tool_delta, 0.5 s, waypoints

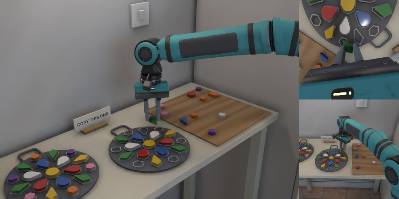R 0 543 1030, 2 99 -14, -100 0 -9, 25. Camera 597, -1 42 91, 100 2 0

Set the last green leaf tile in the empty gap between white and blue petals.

R513536511495500527475
